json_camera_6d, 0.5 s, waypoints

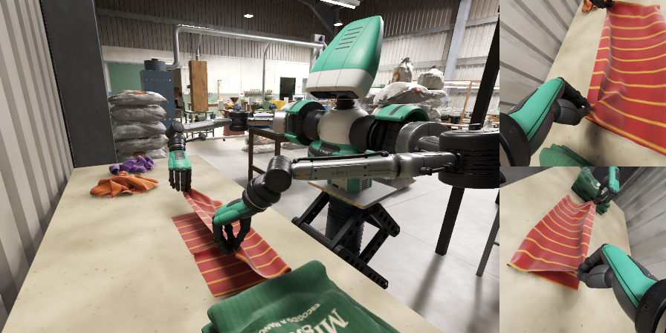R -232 78 895, -2 96 29, 39 28 -88, 0, tips 15 45 124, 22 53 126, 3 48 125, -13 47 121, -28 49 109. L -38 183 573, -1 96 29, 93 12 -35, 0, tips 15 -42 123, 22 -53 126, 4 -49 125, -13 -47 122, -28 -49 109. Base. Camera 1268, 1 -96 -29
{"right": {"position": [-0.232, 0.078, 0.895], "rotation": [0.922, -0.100, 0.375, 0.388, 0.276, -0.880], "gripper": 0.000, "thumb": [0.015, 0.045, 0.124], "index": [0.022, 0.053, 0.126], "middle": [0.003, 0.048, 0.125], "ring": [-0.013, 0.047, 0.121], "little": [-0.028, 0.049, 0.109]}, "left": {"position": [-0.038, 0.183, 0.573], "rotation": [0.366, -0.266, 0.892, 0.931, 0.117, -0.347], "gripper": 0.000, "thumb": [0.015, -0.042, 0.123], "index": [0.022, -0.053, 0.126], "middle": [0.004, -0.049, 0.125], "ring": [-0.013, -0.047, 0.122], "little": [-0.028, -0.049, 0.109]}, "base": [0.000, 0.000, 0.000]}

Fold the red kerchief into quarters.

{"right": {"position": [-0.263, 0.119, 0.890], "rotation": [0.922, -0.096, 0.375, 0.387, 0.277, -0.880], "gripper": 0.000, "thumb": [0.021, 0.082, 0.102], "index": [0.019, 0.028, 0.114], "middle": [0.005, 0.039, 0.120], "ring": [-0.013, 0.047, 0.121], "little": [-0.028, 0.049, 0.109]}, "left": {"position": [-0.066, 0.225, 0.568], "rotation": [0.363, -0.263, 0.894, 0.932, 0.120, -0.343], "gripper": 0.000, "thumb": [0.021, -0.078, 0.103], "index": [0.018, -0.027, 0.114], "middle": [0.005, -0.038, 0.119], "ring": [-0.013, -0.047, 0.122], "little": [-0.028, -0.049, 0.109]}, "base": [0.000, 0.000, 0.000]}
